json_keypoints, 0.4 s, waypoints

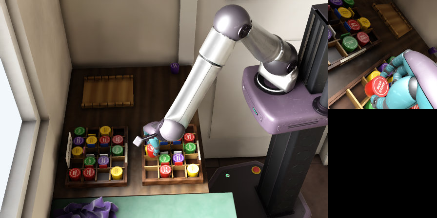R 515 82 109, 1 0 -100, 23 -97 0, 21, tips 15 22 124, 15 72 125, 7 44 66, -10 41 60, -22 41 53. Base. Camera 687 1018 1287, -15 -68 -72, -98 22 0
{"arm": {"points": [514.0, 81.9, 229.2, 510.1, 101.9, 109.1, 519.6, 61.8, 109.2], "thumb": [15.1, 21.6, 124.3], "index": [15.0, 72.0, 125.3], "middle": [6.5, 43.7, 66.0], "ring": [-10.3, 41.1, 59.5], "little": [-21.8, 40.7, 53.4]}, "base": [0.0, 0.0, 0.000]}

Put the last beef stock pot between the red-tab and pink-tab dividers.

{"arm": {"points": [530.6, 134.6, 223.7, 532.4, 148.1, 103.8, 530.0, 121.5, 103.7], "thumb": [15.4, 27.9, 123.3], "index": [15.8, 65.2, 124.2], "middle": [6.5, 43.7, 65.9], "ring": [-10.4, 41.3, 59.5], "little": [-21.4, 40.6, 53.8]}, "base": [0.0, -0.2, 0.000]}
